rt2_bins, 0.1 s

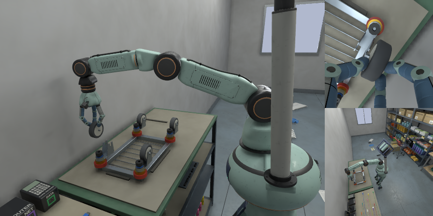R 662 147 222, 0 0 -100, 100 -4 0, 21, tips 0 -25 147, 12 10 144, -12 10 144. Base. Camera 15 852 607, 38 -86 -34, -92 -39 -4

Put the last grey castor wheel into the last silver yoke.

0 124 124 125 128 130 124 243 128 128 128 128 128 128 128 128 128 128 128 128
